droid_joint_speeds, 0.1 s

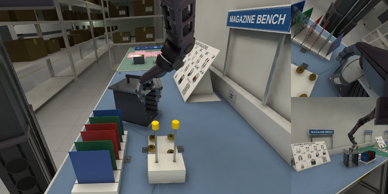R joints 72 54 -122 89 -60 59 55, 325 -246 172, 0 -1 -100, -77 63 -1, 35, tips 13 16 105, 20 63 105, 5 64 106, -8 34 56, -18 33 50. Torso joints 928. Base. Camera 78 -677 415, 43 80 -43, 87 -49 -6

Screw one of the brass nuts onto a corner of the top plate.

[-0.62, 0.12, 0.28, -0.33, 0.60, -0.80, 0.30, 0.56, 0.000, 0.000, 0.000, 0.000, 0.000, 0.000, 0.000, 0.000, 0.000, 0.000, 0.000, 0.000, 0.000, 0.000, 0.000, 0.000, 0.000, 0.000, 0.00]
